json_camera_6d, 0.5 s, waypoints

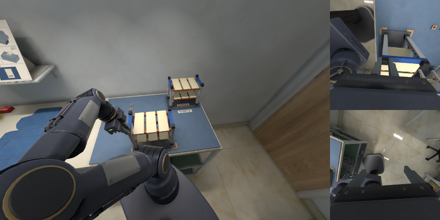R 513 263 207, 0 66 75, 61 60 -52, 110. L -190 101 551, 31 60 74, -13 -75 65, 18. Base. Head 53 49. Camera 725, 0 -66 -75
{"right": {"position": [0.513, 0.263, 0.207], "rotation": [0.796, -0.454, 0.400, 0.605, 0.599, -0.524], "gripper": 0.110}, "left": {"position": [-0.190, 0.101, 0.551], "rotation": [-0.943, 0.294, 0.155, -0.125, -0.745, 0.655], "gripper": 0.018}, "base": [0.000, 0.000, 0.000], "head": [0.921, 0.850]}

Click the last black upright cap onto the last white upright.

{"right": {"position": [0.513, 0.263, 0.207], "rotation": [0.796, -0.453, 0.401, 0.605, 0.599, -0.524], "gripper": 0.110}, "left": {"position": [-0.189, 0.099, 0.550], "rotation": [-0.943, 0.295, 0.155, -0.126, -0.746, 0.654], "gripper": 0.000}, "base": [0.000, 0.000, 0.000], "head": [0.918, 0.849]}
